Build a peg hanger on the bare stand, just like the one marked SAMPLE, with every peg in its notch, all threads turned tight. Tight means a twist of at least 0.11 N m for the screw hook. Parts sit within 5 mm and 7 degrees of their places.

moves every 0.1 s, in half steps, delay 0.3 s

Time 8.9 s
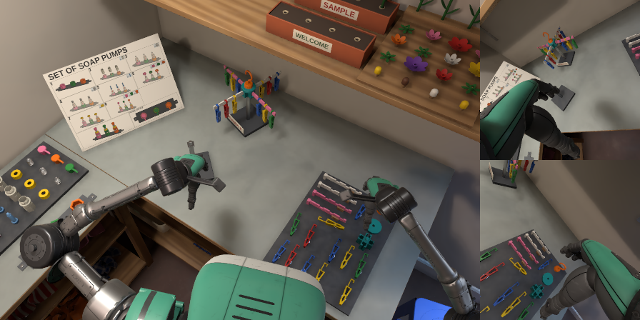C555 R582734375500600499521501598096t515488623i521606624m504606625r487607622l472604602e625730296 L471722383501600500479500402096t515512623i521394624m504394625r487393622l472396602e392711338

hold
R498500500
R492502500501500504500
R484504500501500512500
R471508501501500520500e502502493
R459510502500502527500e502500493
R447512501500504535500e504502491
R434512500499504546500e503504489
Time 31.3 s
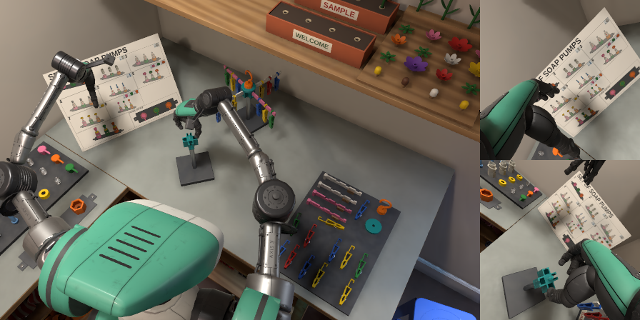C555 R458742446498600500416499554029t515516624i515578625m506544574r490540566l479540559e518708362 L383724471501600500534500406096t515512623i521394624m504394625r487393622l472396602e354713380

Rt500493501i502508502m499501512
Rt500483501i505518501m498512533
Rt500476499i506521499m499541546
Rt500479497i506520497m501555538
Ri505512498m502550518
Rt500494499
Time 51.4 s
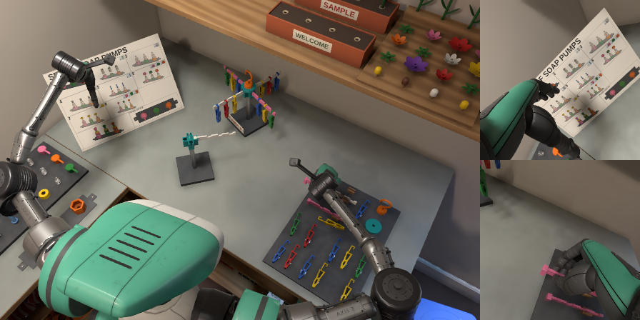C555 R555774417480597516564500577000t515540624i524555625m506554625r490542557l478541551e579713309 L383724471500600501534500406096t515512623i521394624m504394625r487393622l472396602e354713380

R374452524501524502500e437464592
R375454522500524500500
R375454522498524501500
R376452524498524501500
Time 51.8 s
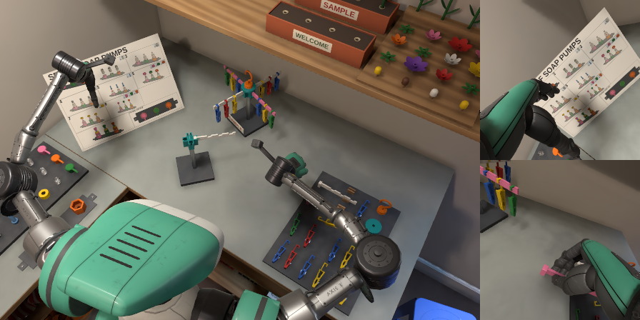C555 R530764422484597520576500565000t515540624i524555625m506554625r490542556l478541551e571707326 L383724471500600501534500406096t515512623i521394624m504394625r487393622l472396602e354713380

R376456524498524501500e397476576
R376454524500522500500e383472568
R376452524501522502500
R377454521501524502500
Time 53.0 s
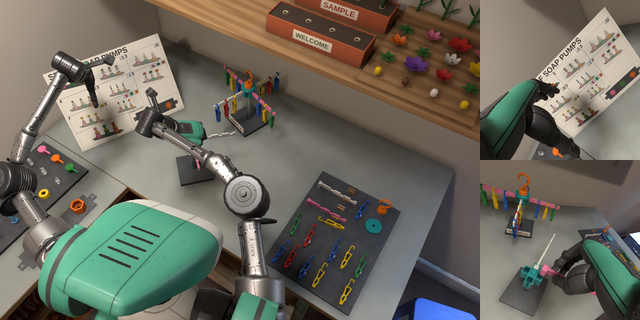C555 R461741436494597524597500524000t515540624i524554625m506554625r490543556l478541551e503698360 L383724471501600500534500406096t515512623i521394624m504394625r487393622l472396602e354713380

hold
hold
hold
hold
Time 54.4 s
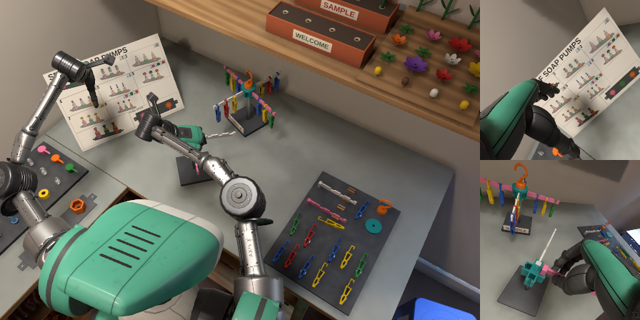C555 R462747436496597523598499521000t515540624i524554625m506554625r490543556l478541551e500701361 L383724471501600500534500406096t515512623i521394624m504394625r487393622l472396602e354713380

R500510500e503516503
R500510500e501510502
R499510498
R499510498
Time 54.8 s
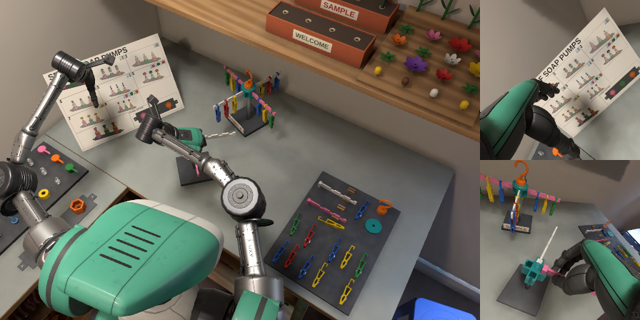C555 R461749436496597524598499521000t515540624i524554625m506554625r490543556l478541551e501703361 L383724471501600500534500406096t515512623i521394624m504394625r487393622l472396602e354713380

R500508500
R500504500
R500502500
hold
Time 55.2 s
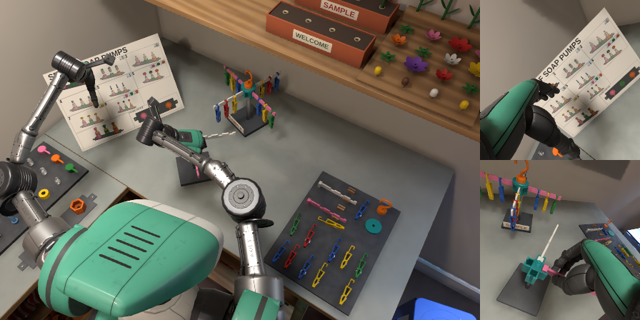C555 R461751436496597523598499521000t515540624i524554625m506554625r490543556l478541551e501705362 L383724471501600501534500406096t515512623i521394624m504394625r487393622l472396602e354713380

hold
hold
Rt501508497i499496498m500495498
Rt499500500i500499500m500499500
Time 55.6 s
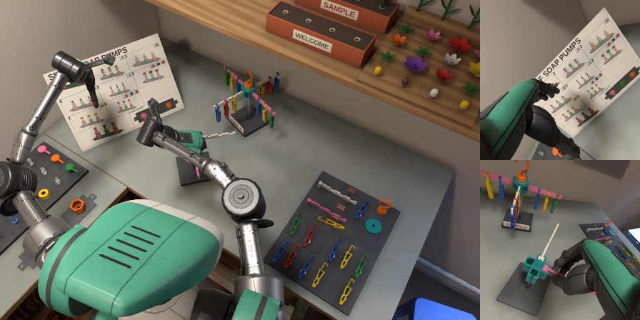C555 R461752436496597524598499521000t515540624i524554625m506554625r490543556l478541551e501706362 L383724471501600500534500406096t515512623i521394624m504394625r487393622l472396602e354713380

Rt500499500i500501500m500501500
Rt500499500i500502500m500502500
Rt500499500i500503500m500503500
Rt500498500i500503500m500503500
Rt500491499i500508500m500508499r500498503l500500502
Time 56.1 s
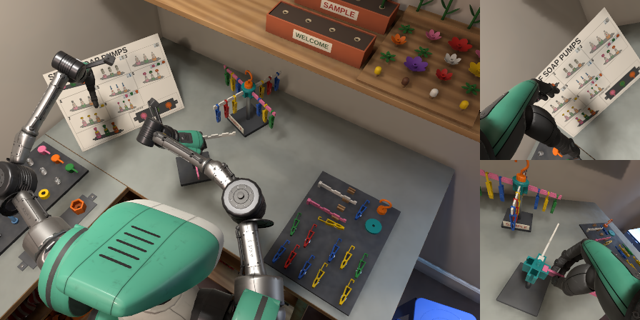C555 R461752436496597523598499521002t515538625i524555625m506556626r490543556l478541551e501706362 L383724471501600500534500406096t515512623i521394624m504394625r487393622l472396602e354713380

Rr500497504l500499503
Rt500494500m500505500r500498507l500498506
hold
R499496498r500500504l500500503
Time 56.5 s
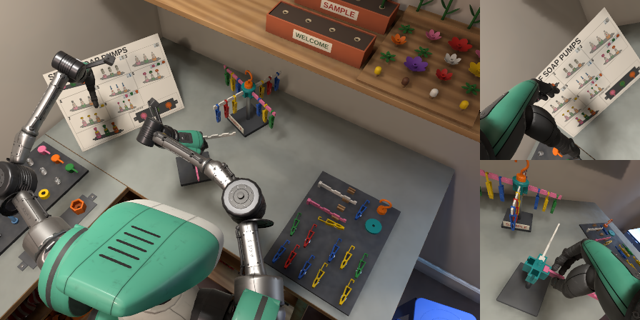C555 R461752436496597524598499521013t515533624i524561625m506561625r490542558l478541552e501706362 L383724471501600500534500406096t515512623i521394624m504394625r487393622l472396602e354713380

R499488498i499500500l501500502
R502472499r500500502
R506456498500498500500r500500502
R523458493500494500500l500500501
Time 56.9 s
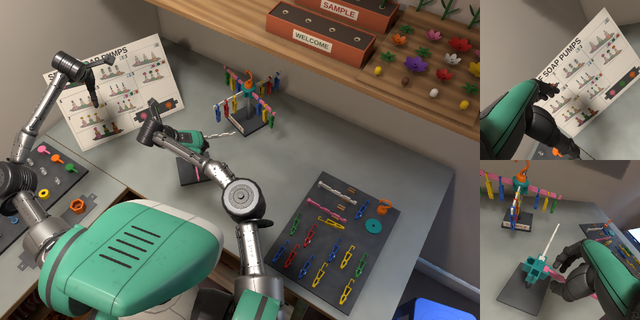C555 R461752436496597523598499521020t515529625i524564625m506565625r490540564l478540557e501705362 L383724471501600500534500406096t515512623i521394624m504394625r487393622l472396602e354713380

R554476483500490500500
R587502474501484502500e626484491
R611522466501480502500e649492479
R623534462500476500500e656504464
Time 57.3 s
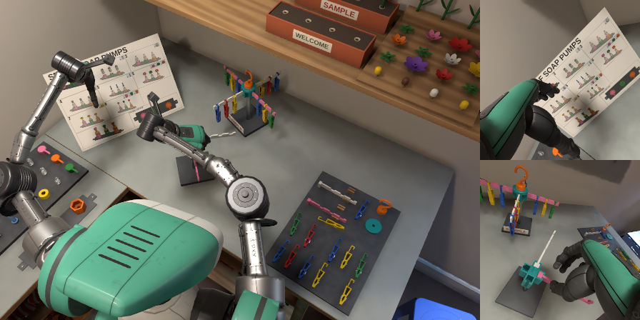C555 R464745435496597523597499523020t515529625i523564625m506565625r490540566l479539559e503702361 L383724471501600500534500406096t515512623i521394624m504394625r487393622l472396602e354713380

R624538459500476500500e646508450
R621538458500476500500
R622536460498476501500
R624538461497474499500e617522415
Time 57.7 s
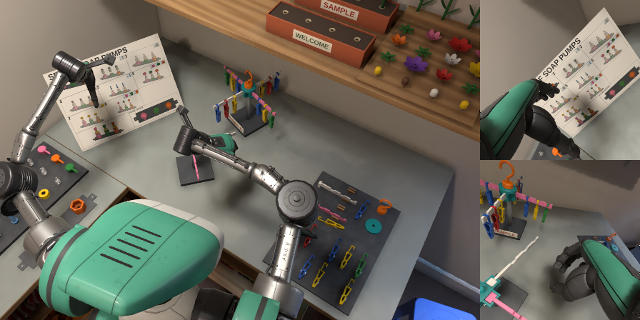C555 R486750428491597523593499537020t515529625i523564625m506565625r490540566l479539559e531701357 L383724471501600500534500406096t515512623i521394624m504394625r487393622l472396602e354713380

R626538460500476500500e607520401
R626538460500476500500e595522393
R624536461500476500500e582528388
R624538461500476500500e571532381
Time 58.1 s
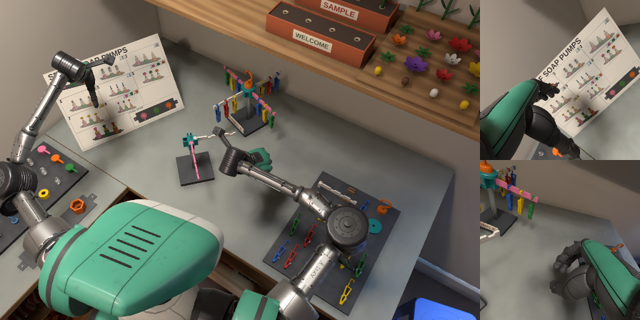C555 R508756421487597521586500551020t515529625i523564625m506565625r490540566l479539559e557704343 L383724471501600500534500406096t515512623i521394624m504394625r487393622l472396602e354713380

R624536461500476500500e556530381
R626538459500476500500e540528385
R624534461502476499500
R620538461502478499500
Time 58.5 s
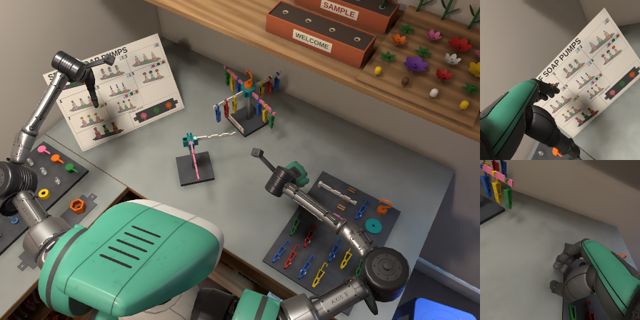C555 R536766412483597518574501567020t515529625i523564625m506565625r490540566l479539559e575710320 L383724471501600500534500406096t515512623i521394624m504394625r487393622l472396602e354713380

R611542465500480500500
R584546473500484500500
R550548484500490500500
R521544494
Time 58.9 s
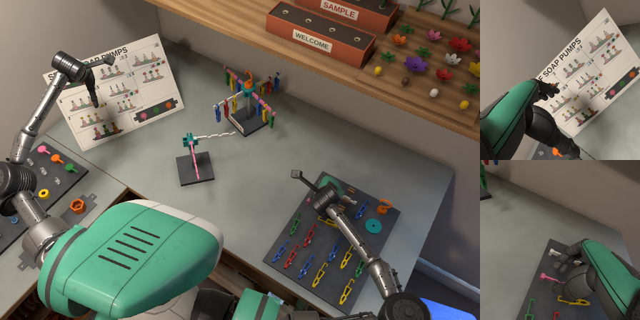C555 R560773403480597515562501578020t515529625i523564625m506565625r490540566l479539559e581715298 L383724471501600501534500406096t515512623i521394624m504394625r487393622l472396602e354712380

R506530498
R500516500
hold
hold
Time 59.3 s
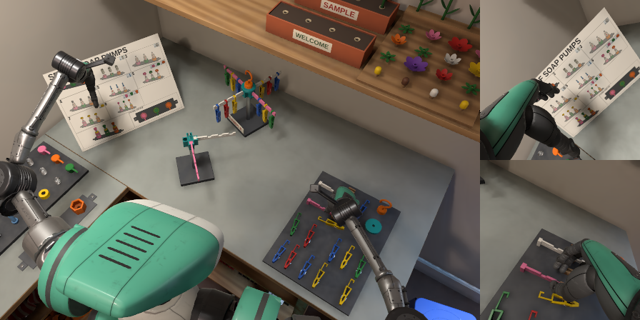C555 R570783400478597514557501582020t515529625i523564625m506565625r490540566l479539559e582719291 L383724471501600500534500406096t515512623i521394624m504394625r487393622l472396602e354712380

hold
hold
hold
R498498501
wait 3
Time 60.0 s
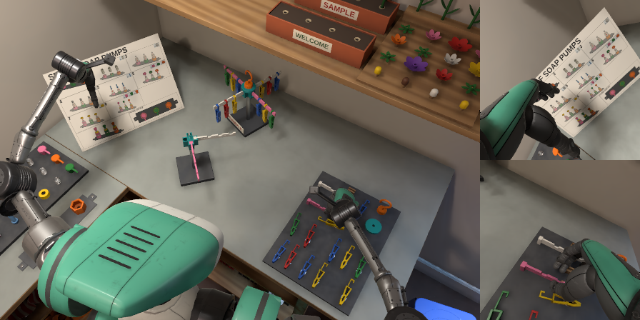C555 R570784400479597514557501582020t515529625i523564625m506565625r490540566l479539559e582719291 L383724471501600500534500406096t515512623i521394624m504394625r487393622l472396602e354712380

R500504500500498500500
R501508497
R501516497501498502500
R501520497
R500522500
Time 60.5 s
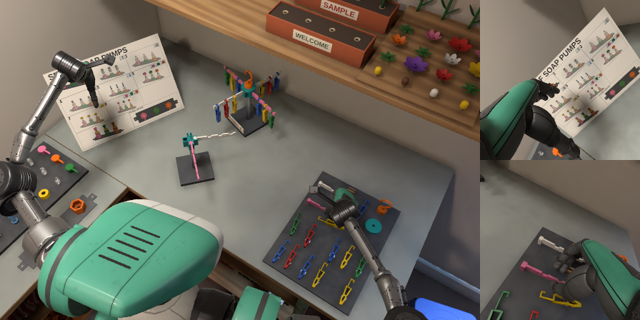C555 R570784401478597514557501582020t515529625i523564625m506565625r490540566l479539559e582719291 L383724471501600500534500406096t515512623i521394624m504394625r487393622l472396602e354712380

R500518500
R500514500
R500510500
hold
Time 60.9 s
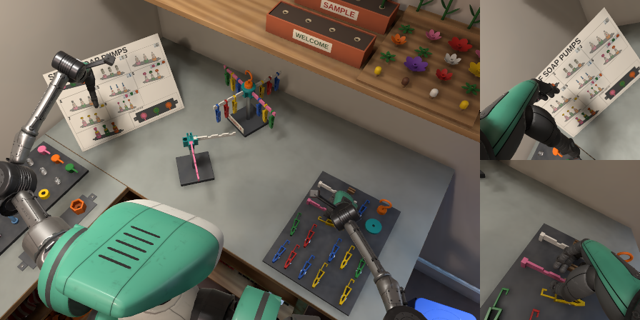C555 R570788400477596514556501583020t515529625i523564625m506565625r490540566l479539559e582720291 L383724471500600500534500406096t515512623i521394624m504394625r487393622l472396602e354712380

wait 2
Rt500506500i500496500m500495500
hold
Rt500506500i500496500m500495500
Rt500506500i500496500m500495500
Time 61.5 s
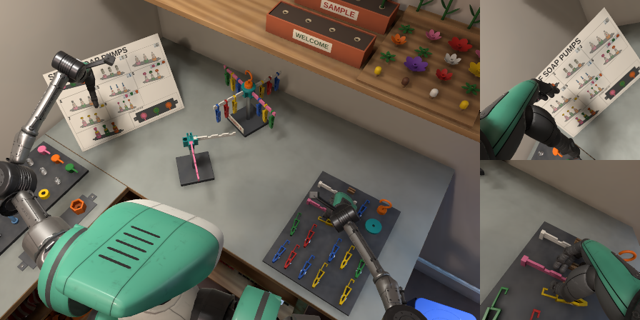C555 R570790400478596514556501583020t515529625i523564625m506565625r490540566l479539559e582720292 L383724471501600500534500406096t515512623i521394624m504394625r487393622l472396602e354712380

Rt500505500i500496500m500495500
Rt500505500i500496500m500494500
Rt500506500i500496500m500494500
Rt500501499i500496500m500499499
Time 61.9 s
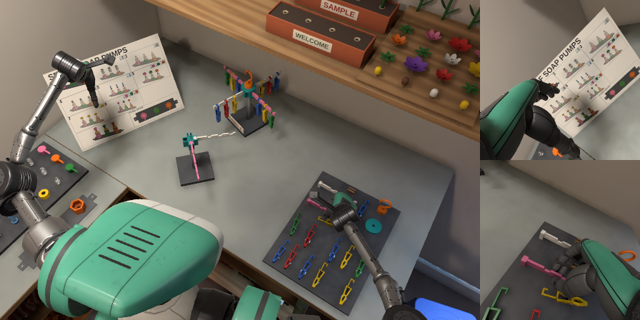C555 R570790400478596514556501583008t515536625i523559625m506559626r490540566l479539559e582720292 L383724471501600500534500406096t515512623i521394624m504394625r487393622l472396602e354712380

Ri500495500
Rt501509497i499498499m499495498r500500499
Rt502516495i499496498m499492497r500500497l500500498
Rt502522492i498494497m499490496l501500497
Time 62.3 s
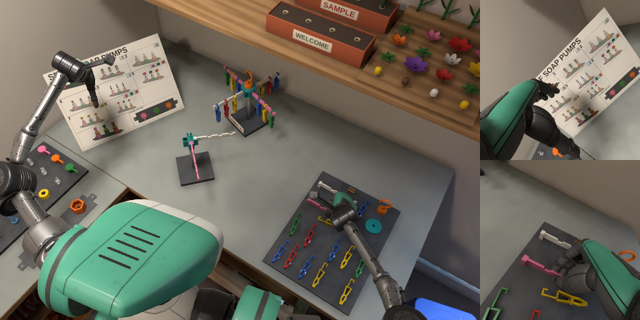C555 R570790400478596514556501583001t515539626i524555626m507555626r490540566l479539559e582720292 L383724471501600501534500406096t515512623i521394624m504394625r487393622l472396602e354712380

Rt502520493r500500497
Ri498492496m499490495r500500497l501501498
Rt502518493r500500497l500500498
Rr500500497l500500498
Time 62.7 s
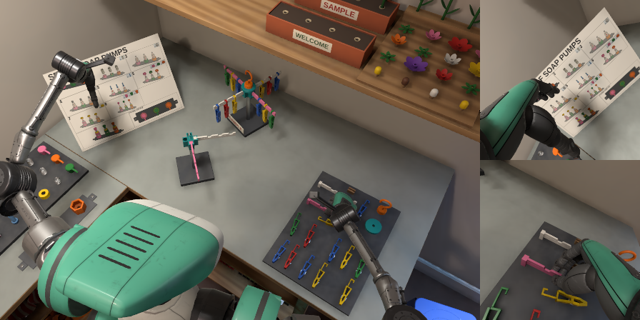C555 R570790400478596514556501583000t515540625i524555626m506554626r490540564l479539557e582720292 L383724471501600500534500406096t515512623i521394624m504394625r487393622l472396602e354712380

hold
Rr500501497l500501498
Li501500500r500508501l500501501
Li502500500m501500500r500538496l502520507
Rt501517493r499501498l500501498 Li502500500m502500500r502563471l505552499
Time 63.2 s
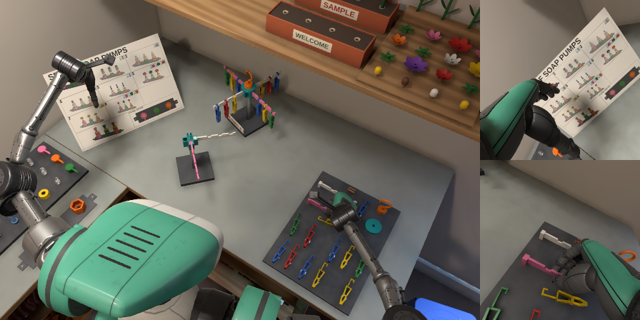C555 R570790400478596514556501583000t515541625i523556625m505554626r490540560l479540554e582720292 L383724471501600500534500406096t515512623i521394624m504394625r487393622l472396602e354712380

Lr502554450l507563471
Lr502528451l505543452
Li501500500r501505472l502514460
Rr500501499 Ll500500484
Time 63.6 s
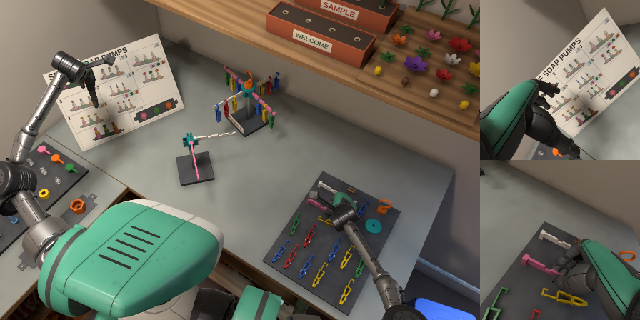C555 R570790400478596514556501583000t515541625i523556625m505554626r490541557l478541552e582720292 L383724471501600500534500406096t515512623i523395624m505394625r487432616l474419609e354712380

Lr500500497l501500498
R499496498 L506500498501504502500t500495501i500509501m500506500l501500497
R499492498 L518500491501512504500t500489501i500514501m500511500r500500499
R500480500 L542502477501530508500t500489501i500514501m500512500
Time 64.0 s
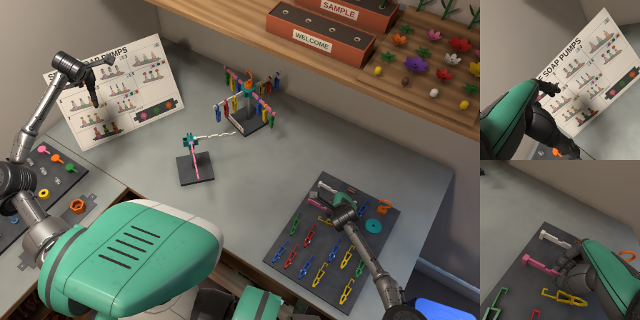C555 R570790400478596514556501583000t515541624i523555625m505554626r490542556l478542551e582720292 L383724471500600500534500406096t515512623i524395624m506394625r490460568l478461562e354712380

R500460500 L574506460502552516500t500487500i500511500m500512500
R488444503503492501500 L600508449504568522500t500488500i500511500m500512500
R468434513505482502500 L611510443503578525500t500487500i500511500m500512500
R442436523508468503500e501482508 L614510440503580525500t500487500i500511500m500512500
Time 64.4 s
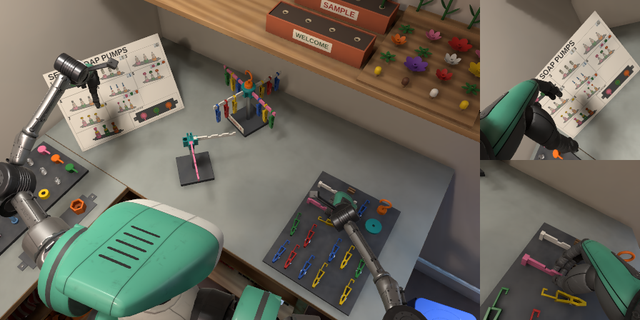C555 R570788400478596514556501583000t514541624i523555625m505554626r490543556l478542551e582720292 L387725469498600501525502403082t515503624i524408626m506404625r490460566l479461560e353713379

R415444536510452504500e500482528 L616512439504582526500t500488500i500512500m500512500e507500506
R399452544513442506500e497486542 L616514439504582526500t500490500i500512500m500512500
R392454547516438507500 L616508439503582525500t500491500i500511500m500512500
R391456546516438507500 L615512437503582525500t500491500i500506500m500507500
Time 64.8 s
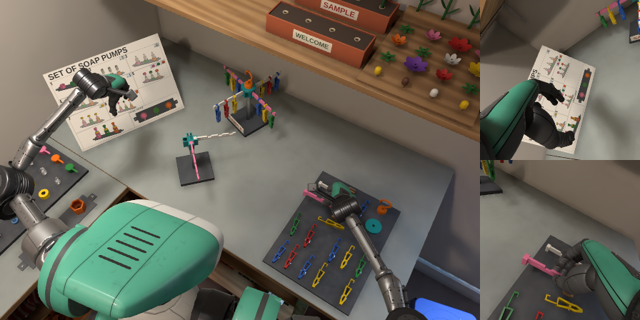C555 R564776403475596514546499589000t514541624i523555625m505554626r490543556l478542551e582718291 L408726458483598509474504404053t515488624i524421626m506418625r490460566l479461560e352714378

R392458547516438507500 L615512437503582525500t500492500i500504500m500505500
R390456548516438507500 L613512438503582525500t500497500m500503500
R390456548516438507500e476512585 L612510440501582525500m500501500
R390456548516438507500e466516593 L611510438501582525500t500495499i499503499m500504499r500500499l500499499e566490542
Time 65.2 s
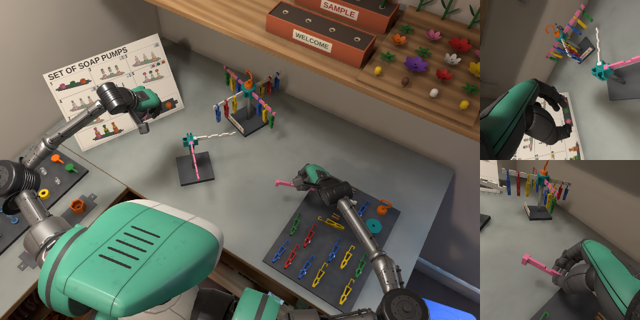C555 R542767412466593511506491599000t514541624i523555625m505554626r490543556l478542551e581716301 L431729446475594524425497433028t515476624i524434626m506432625r490460566l479461560e356714382

R390456548516438509500t500517493r500501500e454522600 L611510439503582525500t500498500i500500499m501501500l500499500e573488544
R390458548514438509500e441524605 L608510442503580525500i500499500e580488539
R390458548514440507500e425522609 L604514443503578525500m500499500l500500501
R392458547516440507500e408514610 L586516457503564518500r500500501
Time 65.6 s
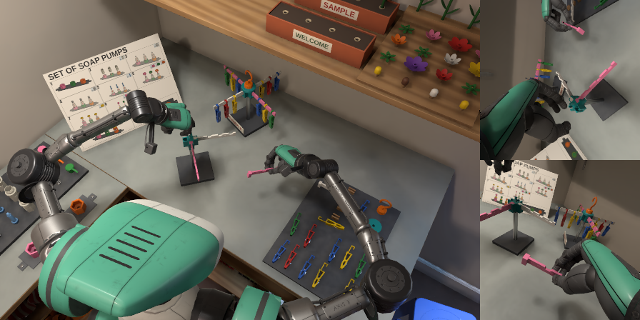C555 R520758422458591503464480591000t514541624i523555625m505554626r490543556l478542551e576718319 L454731434477589540403482485021t515472624i524436626m506435625r490460566l479461559e367713391

R395458544516442507500e390504606 L556524480501544513500
R413466535513452506500e394496585 L527524498500524506500
R441478524508470503500 L509518505
R470490512503486503500 L500512504
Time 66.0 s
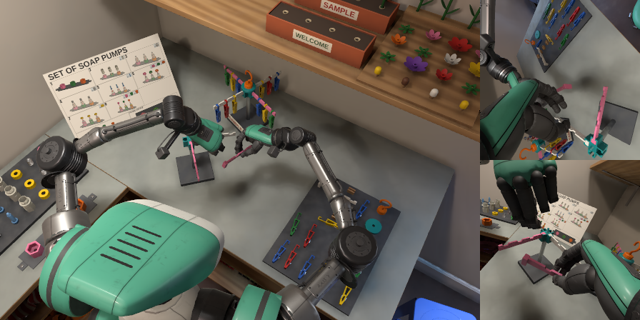C555 R497749431454589493431470565000t514540624i523555625m505554626r490543556l478542551e561722341 L475733424488584552412466534020t515471624i524435626m506436625r490460566l478461560e384711398

L499504503500500500500
R500498500502500499500
R502500499
R500500500500500500500
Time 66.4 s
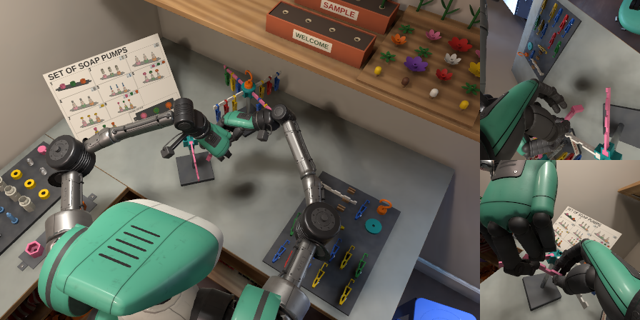C555 R484744436454588487418464545000t514540624i523555625m505554626r490543556l478542551e544721354 L479737424491584554418463543020t515471624i524435626m506436625r490460566l478461560e388712399

hold
hold
L500502500497500497500
L499506503493500494500
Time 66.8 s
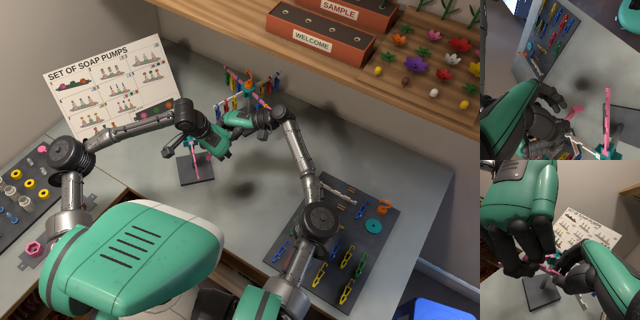C555 R484744436454588487418463544000t514540624i523555625m505554626r490543556l478542551e544721354 L479738424491584554418463543020t515471624i524435626m506436625r490460566l478461560e387712399

L497512508491500493500
L496516510491500493500
L497518510493500494500
L499516509
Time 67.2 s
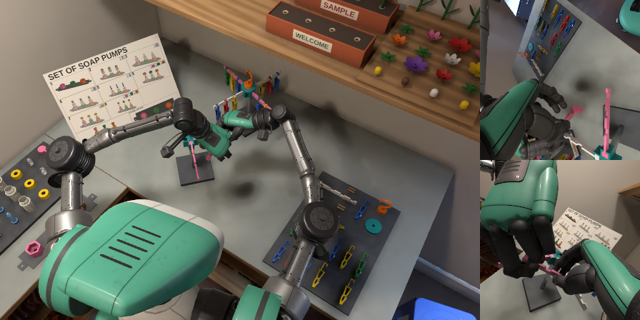C555 R484744436454588487418463544000t514540624i523555625m505554626r490543556l478542551e544721354 L479738424492585552417466544020t515471624i524435626m506436625r490460566l478461560e387713399

L500512506
L500508504
hold
hold
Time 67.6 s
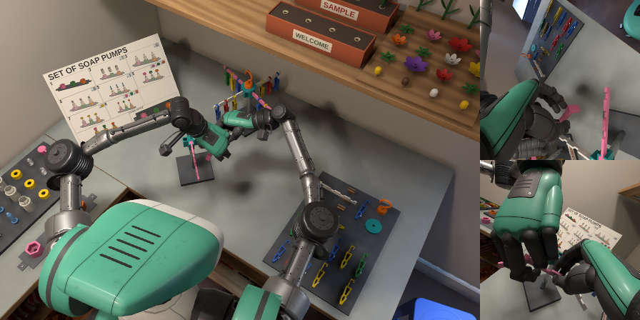C555 R484744436454588487418463544000t514540624i523555625m505554626r490543556l478542551e544721354 L478742426496588548416471546020t515471624i524435626m506436625r490460566l478461560e385716399

hold
hold
hold
L499498498
Rt500517494i499491497m500489495
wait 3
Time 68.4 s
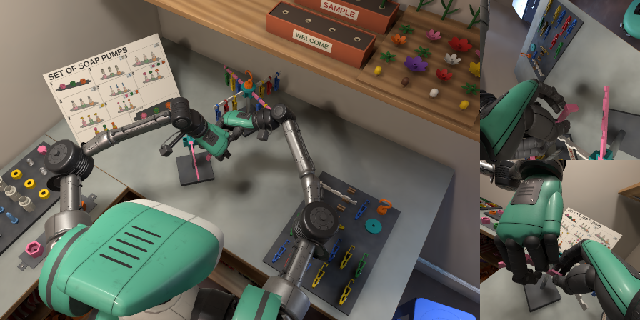C555 R484744436454588487418463544000t514540624i523555625m505554626r490543556l478542551e544721354 L478743427496588548416471546020t515471624i524435626m506436625r490460566l478461560e385717399

Lt500497500i500503500m500502500
Lt500495500i500506500m500504500
Lt500495500m500504500
Lt500495500i500506500m500504500
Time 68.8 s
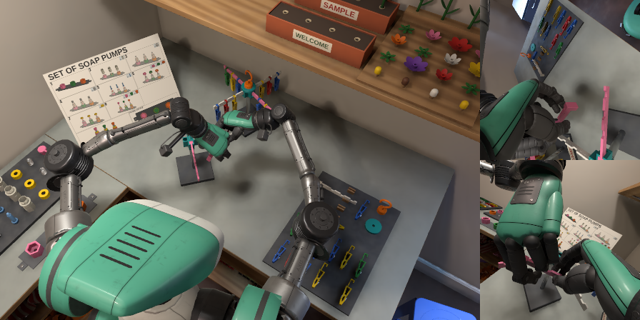C555 R484744436454588487418463544000t514540625i524554625m506554626r490543556l478542551e544721354 L478743427496588548416471546020t515471624i524435626m506436625r490460566l478461560e385717399

Lt500495500i500506500m500504500
Lt500496500i500506500m500504500
Lt500495500i500507499m500504500
Lt500495500i500501499m500505500
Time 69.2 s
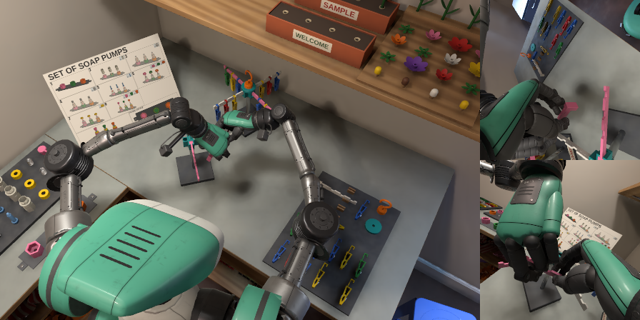C555 R484744436454588487418463544000t514540625i524554625m506554626r490543556l478542551e544721354 L478743427496588548416471546008t515465624i524442626m506440625r490460566l478461560e385717399

Lt500500499
Lt500497499i499503499m501500500
Lt500491497i498507498m500503498r500500499l501500499
Lt501484495i498509498m500505497r500500497l501500497
